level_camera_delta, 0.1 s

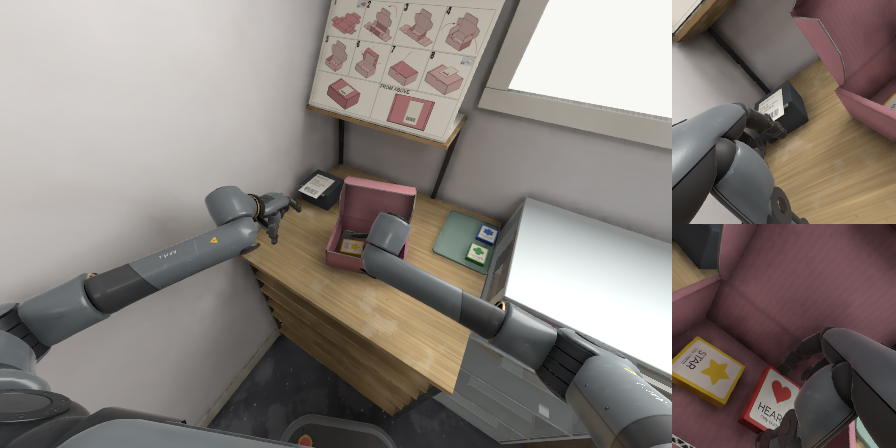R 126 576 450, 2 100 3, 27 -4 96, 42, tips 17 7 124, 27 85 125, 6 45 63, -14 43 57. L -144 513 482, 7 98 16, -39 18 -90, 71, tips 17 13 122, 29 -105 124, 6 -44 74, -13 -40 67. Base. Camera 1375, 0 73 68, 100 0 0

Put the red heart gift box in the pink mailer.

R501521502498500502485t502511500i499490500m500500500r500500500 L500500500500500500499t500500500i499500500m500500500r500500500 B500500500
